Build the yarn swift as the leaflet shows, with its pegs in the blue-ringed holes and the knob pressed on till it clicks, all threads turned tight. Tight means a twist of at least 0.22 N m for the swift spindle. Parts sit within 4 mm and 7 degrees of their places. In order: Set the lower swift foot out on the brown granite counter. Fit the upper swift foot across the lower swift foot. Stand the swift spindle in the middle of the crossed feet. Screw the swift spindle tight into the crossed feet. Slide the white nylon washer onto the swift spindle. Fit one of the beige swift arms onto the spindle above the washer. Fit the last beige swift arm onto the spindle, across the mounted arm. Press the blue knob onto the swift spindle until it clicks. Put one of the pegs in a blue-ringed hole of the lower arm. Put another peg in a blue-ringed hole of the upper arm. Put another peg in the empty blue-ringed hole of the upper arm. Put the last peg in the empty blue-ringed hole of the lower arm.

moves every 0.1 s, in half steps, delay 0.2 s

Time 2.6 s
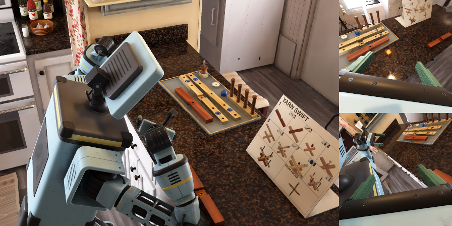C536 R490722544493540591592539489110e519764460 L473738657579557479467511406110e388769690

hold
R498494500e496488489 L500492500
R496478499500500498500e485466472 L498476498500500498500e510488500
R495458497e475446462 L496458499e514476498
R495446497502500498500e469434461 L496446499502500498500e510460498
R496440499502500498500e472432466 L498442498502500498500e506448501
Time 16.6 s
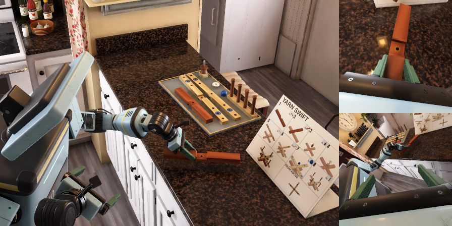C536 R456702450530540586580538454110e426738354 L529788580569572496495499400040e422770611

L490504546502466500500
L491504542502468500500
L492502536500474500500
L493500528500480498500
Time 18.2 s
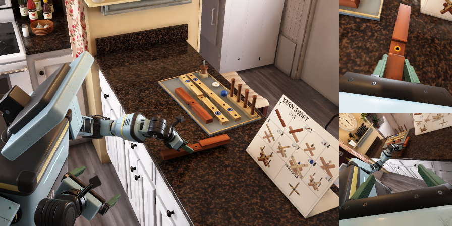C536 R456702450530540586580538454110e426738354 L526794597564572526538499408040e420776607

L500514500
L500510500500500500500
hold
hold
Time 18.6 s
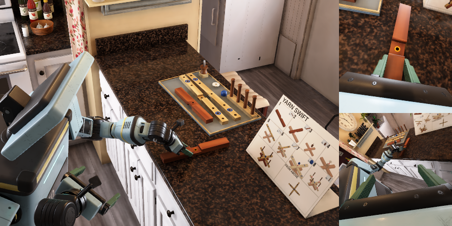C536 R456702450530540586580538454110e426738354 L526798597564572527538501408040e419777606

L500500500
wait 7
L500500500500500500516
hold
hold
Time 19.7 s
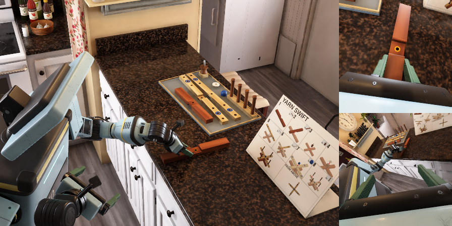C536 R456702450530540586580538454110e426738354 L526799597564572527538500408040e419777606

hold
L500496500
L496484499
L491468495500500500491
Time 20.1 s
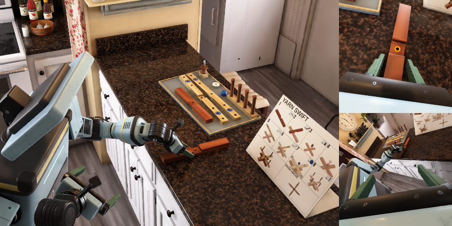C536 R456702450530540586580538454110e426738354 L526799597564572527538500408056e419777606

L489452494500504500500
L490442492500510500500
L496458489500522500500
L501480486500532502500
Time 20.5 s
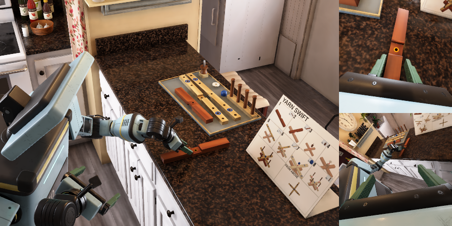C536 R456702450530540586580538454110e426738354 L524792596564572526537500407047e419775608

L503492485500536502500
L506492487500536500500
L505494485500538500500
L503494485498538500500
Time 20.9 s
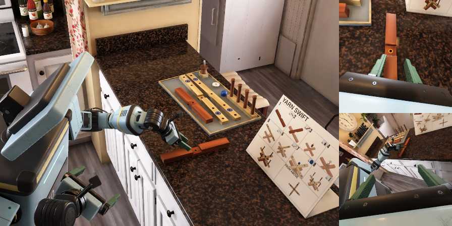C536 R456702450530540586580538454110e426738354 L524786594567572515521501402047e417769613

L501492486498538500500
L501494486500538500500
L501494486500538500500
L501492486498536500500
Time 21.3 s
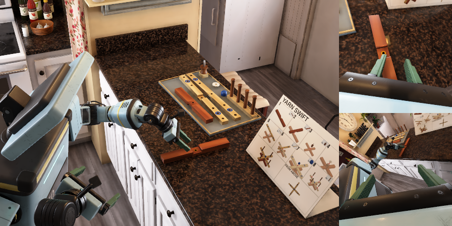C536 R456702450530540586580538454110e426738354 L525785590569572493489500401047e415763618

L501492486498536500500
L501494484500538502500
L501494484500538502500
L501492486500538500500
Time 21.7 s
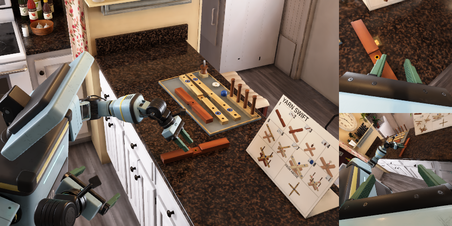C536 R456702450530540586580538454110e426738354 L525783587565572477466500406047e416758620

L500494486498538500500
L498492486498538500500
L498494486500538500500
L498494486500536500500
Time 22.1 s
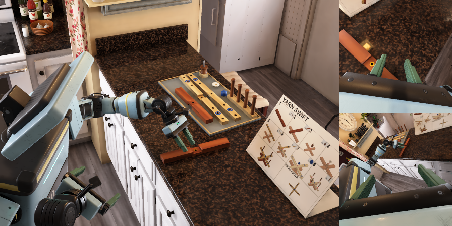C536 R456702450530540586580538454110e426738354 L525782584554573458438500421047e421756620

L498494486500534500500
L498492488500530500500
L499494492500524502500
L499498494500518502500
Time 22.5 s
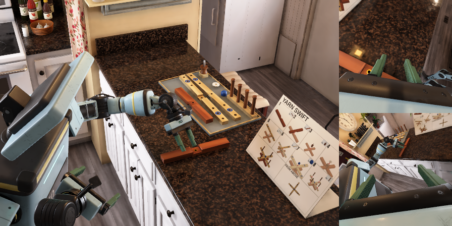C536 R456702450530540586580538454110e426738354 L525780581541573445420500441047e427756618

hold
hold
L500500500500500500500
hold
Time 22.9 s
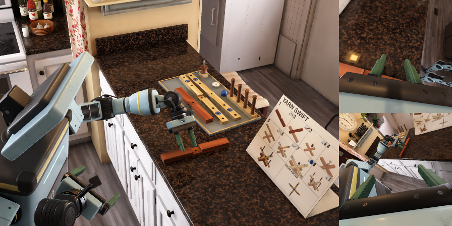C536 R456702450530540586580538454110e426738354 L524779580532573440412500452047e431756616

B500503500
B499506500
B499509500
B499512500
B498515500
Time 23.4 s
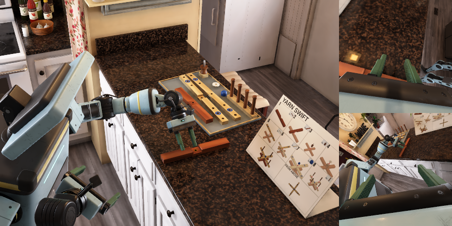C536 R456702452530540586580538454110e426738355 L524779581532573440412500452047e431756617

B498517500
B497519500
B497522499
B497525499
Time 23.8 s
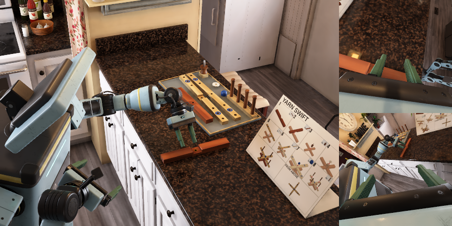C536 R456702458530540586580538454110e427738361 L524779588532573440412500452047e431756623

L500500502 B497527500
B497528500
B496530500
B496533499
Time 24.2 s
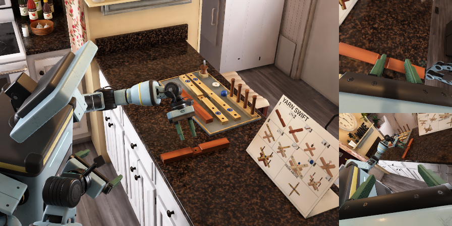C536 R456702468531540586580538454110e426738372 L525779597532573440412500452047e431756634

B496534499
B496535500
B495537500
B495538500
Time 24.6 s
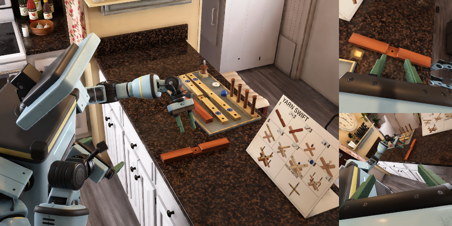C536 R456702484531540586580538454110e426738386 L525779613532573440412500452047e432756648

B495539499
B496539499
B496540499
B495540500
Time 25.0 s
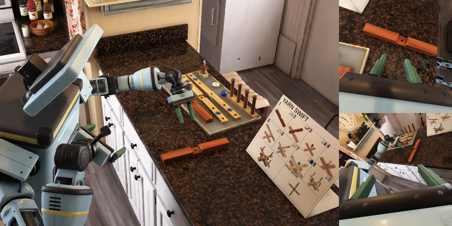C536 R456702500531540586580538453110e426738402 L525779630532573440412500453047e432756664

B495540500
B495539500
B495539499
B495538499
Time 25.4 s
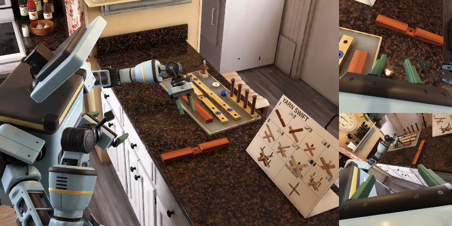C536 R456702518531540586580538453110e427738420 L526779647532573440412500453047e433756682

B496538499
B496537500
B496535500
B496534500
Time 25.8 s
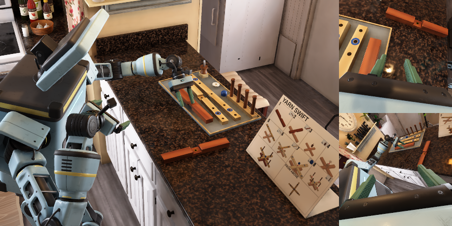C536 R456702534531540586580538453110e426738437 L526779663532573440412500453047e433756699

B496533499
B496531499
B496529500
B497526500
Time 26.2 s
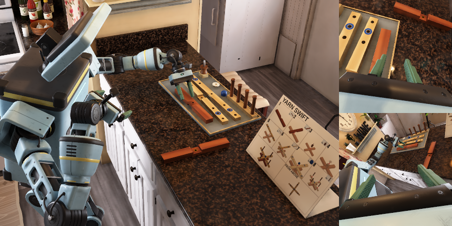C536 R457702549531540586580538453110e427738451 L527779678532573440412500453047e434756713

B497524500
B497522500
B497519500
B498516500
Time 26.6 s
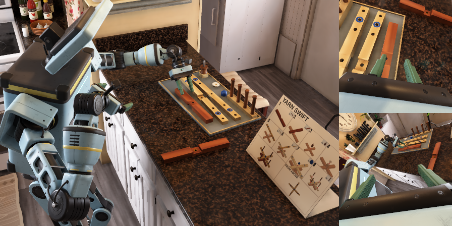C536 R457702560531540586580538453110e427738463 L527779689532573440412500453047e434756725

B499514500
B499512499
B499509499
B499506500
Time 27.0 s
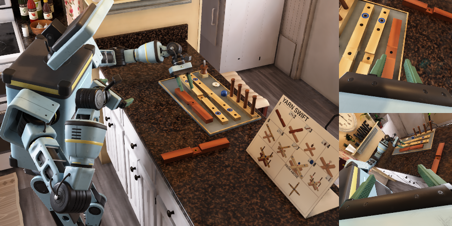C536 R457702567531540586580538453110e427738471 L527779696532573440412500453047e434756733

hold
hold
hold
hold
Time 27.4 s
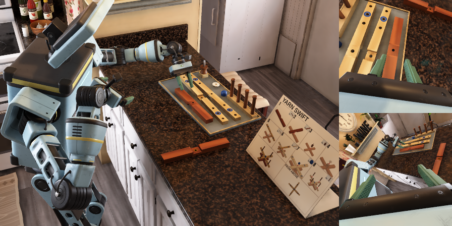C536 R457702569531540586580538453110e427738474 L527779698532573440412500453047e434756735

hold
L507518495
L514538489500498500500
L516550487
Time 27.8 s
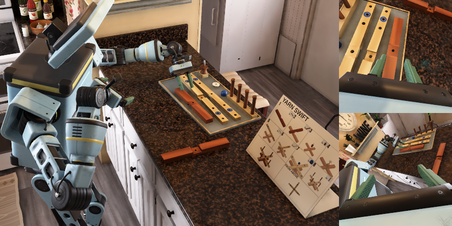C536 R457702569531540586580538453110e427738473 L527780698532573440412500453047e434756735

L512552490
L507550495
L502542500
L500532500
